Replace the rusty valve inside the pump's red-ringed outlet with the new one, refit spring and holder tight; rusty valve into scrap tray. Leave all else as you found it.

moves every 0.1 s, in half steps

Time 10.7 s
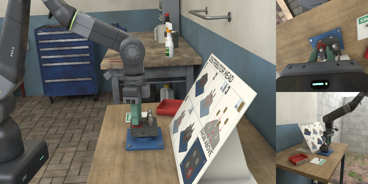C518 R494606476500600500529500596028e419494491

R498500500502578500500
R496498500502600500500
R498498500500606500500
R498498500500606500500
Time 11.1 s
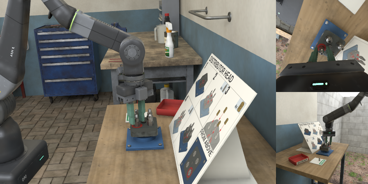C518 R494606476500600500586499550028e419494491

R498500500500606500500
R498500498500606500500
R498500500500606500500
R498498500502606500500
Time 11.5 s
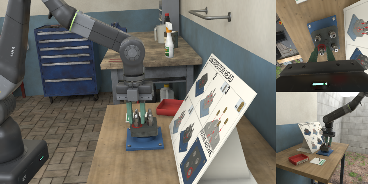C518 R494606476501600500596500473028e419494491

R498498500502606500500
R498498500500606500500
R498498500500606500500
R498500500500606500500
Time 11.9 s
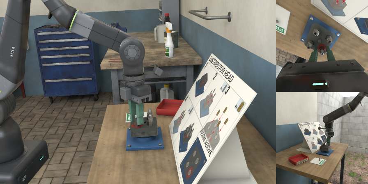C518 R494606476501600500547500412028e419494491

R498500498502606500500
R498500500502606500500
R498498500500608500500
R498498500500606500500
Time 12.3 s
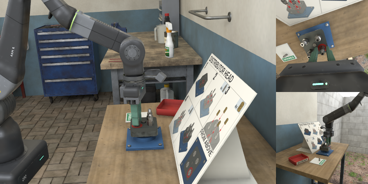C518 R494606476500600500468500405028e419494491

R498498500502606500500
R498498500502606500500
R498500500500606500500
R498500500500606500500
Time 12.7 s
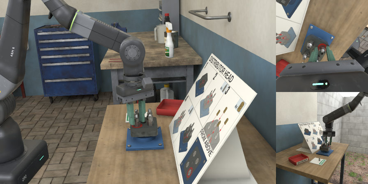C518 R494606476500600500410500457028e419495491

R498498500502606500500
R498498498502606500500
R498500498500606500500
R498500500500606500500
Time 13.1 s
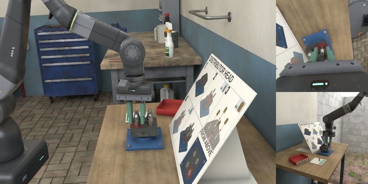C518 R494607476500600500406500535028e419495491

R498498502500604500500
R498498500500570500500
R498498500500528500500
hold
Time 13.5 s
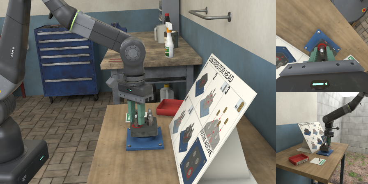C518 R494606476500600500429500570028e419495491

R498498500500500498472
hold
hold
hold
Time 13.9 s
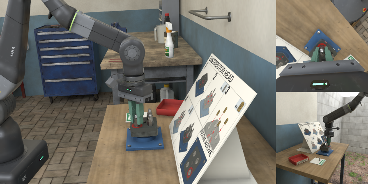C518 R494606476501600500429501570018e419494491

R498500500500496500500
R498500500500464500500
R498500500500422500500
R498500500500398500500
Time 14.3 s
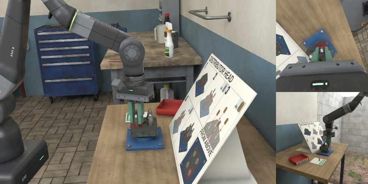C518 R494606476501600500407500538018e419494491

R498500498500394500500
R498500498498394500500
R500500498498394500500
R500500498500394500500
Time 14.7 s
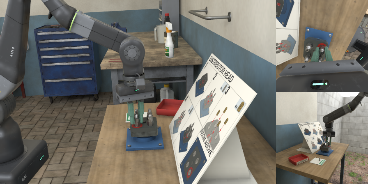C518 R494606476500600500409500459018e419495491

R500500500500394498500
R500500500498394498500
R502500500498394498500
R502500500500394498500
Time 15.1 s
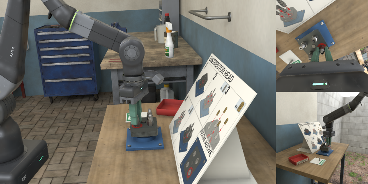C518 R493606476500600500466500406018e419494491

R502500500500392498500
R502500500498392498500
R502500502500394498500
R502500502500394498500
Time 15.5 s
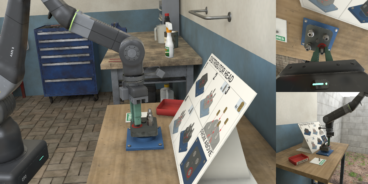C518 R493606476500600500544500410018e419494491

R502500502500394498500
R502500502500394498500
R502500504500394498500
R500500504500394498500
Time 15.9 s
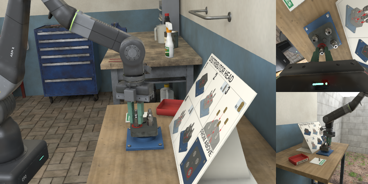C518 R494606476500600500595500469018e419495491

R500500504500394498500
R500500504500392498500
R500500504500392498500
R498500504500394498500
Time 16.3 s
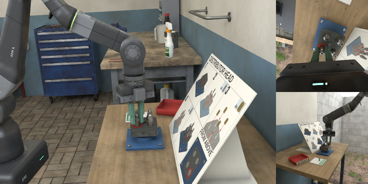C518 R494606476500600500592500539018e419495491

R498500504500394498500
R498500504500394498500
R498500504500396500500
R496500502500430500500
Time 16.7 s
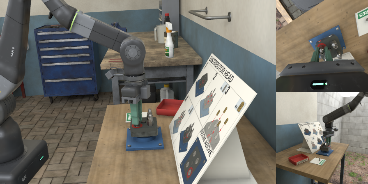C518 R494606476500600500530500595018e419495491

R496500502502472500500
hold
hold
R496500502500500500510
hold
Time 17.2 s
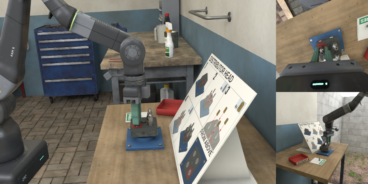C518 R494606476500600500524500597018e419494491

hold
hold
R498498502502504500500
R498498500502538500500
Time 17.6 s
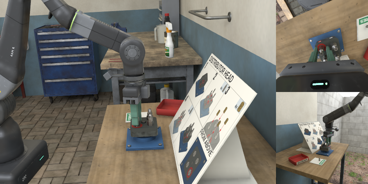C518 R494606476500600500525500597028e419494491

R498498498500580500500
R498498500500600500500
R498498500500606500500
R498500500500606500500
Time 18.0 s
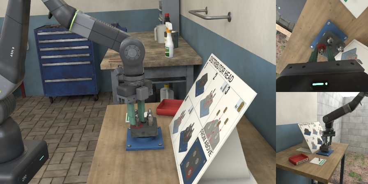C518 R494606476500600500575499567028e419494491

R498500500500606500500
R498498500500606500500
R498498500500606500500
R498498500502606500500
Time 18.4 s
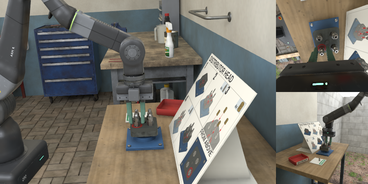C518 R494606476500600500598500482028e419494491

R498498500502606500500
R498498498500606500500
R498500500500606500500
R498500500500606500500
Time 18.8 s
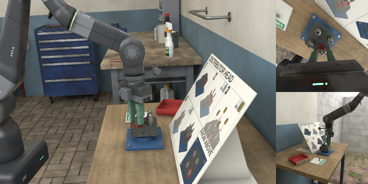C518 R494606476501600500555500417028e419494491

R498498500500606500500
R498498500502606500500
R498498500502606500500
R498498498500606500500
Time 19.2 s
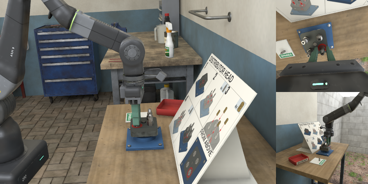C518 R494606476501600500479500402028e419494491

R498498500500606500500
R498500500502606500500
R498500500502606500500
R498498500500608500500
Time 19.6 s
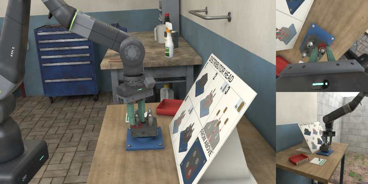C518 R494606476500600500415501448028e419494491

R498498500500606500500
R498498500500606500500
R498498500502606500500
R498498500502606500500
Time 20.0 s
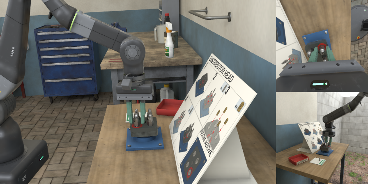C518 R494606476500600500401500516028e419494491

R498498498500604500500
R498500500500570500500
R498500500500528500500
hold
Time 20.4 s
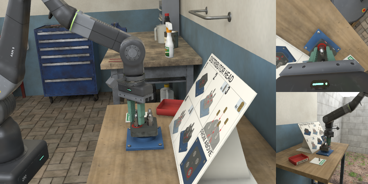C518 R494606476500600500429500570028e419495491

R498498500500500500472
hold
hold
hold
hold
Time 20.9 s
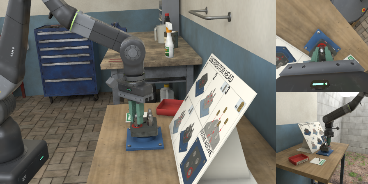C518 R494606476500600500429500570018e419495491

hold
R498498500500496498500
R498498500500464498500
R498498500500422500500
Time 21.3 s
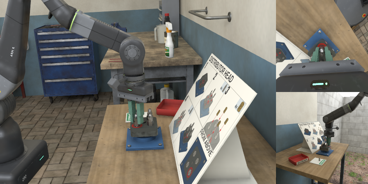C518 R494606476500600501417500555018e419494491

R498498498498398500500
R498498498498394498500
R498498498500394498500
R500498498500394500500
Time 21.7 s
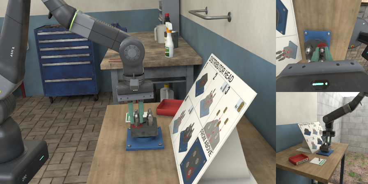C518 R494606476500600501401500488018e419494491

R500498498498394498500
R500498500498394498500
R500498500500394498500
R502498500500394498500
